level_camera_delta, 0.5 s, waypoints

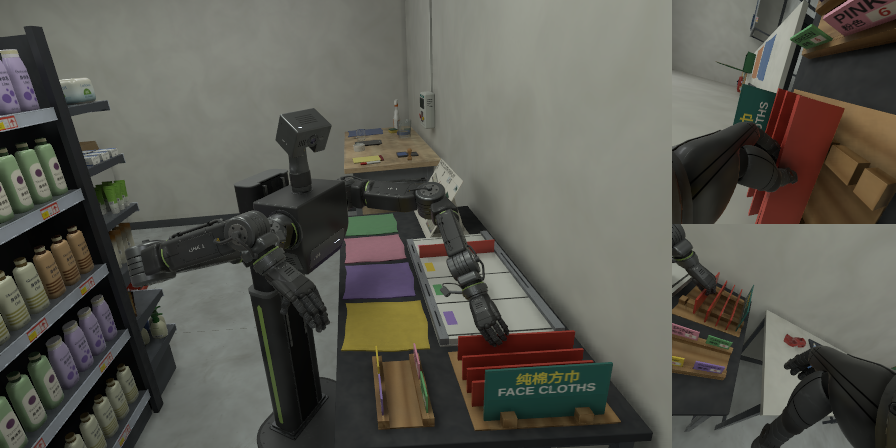R -110 465 706, 0 100 0, 85 0 -52, 81, tips 13 -10 103, 18 89 104, 3 90 105, -11 90 102, -24 88 86. L 334 701 883, 46 89 -9, 20 0 98, 0, tips 13 -33 105, 17 -47 106, 2 -45 105, -11 -43 103, -23 -41 92. Base. Camera 782, -4 37 93, 100 10 0

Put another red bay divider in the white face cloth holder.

R500500500500500500500 L500483500500500500500t502467482i500520491m501508496r502508496 B500500500
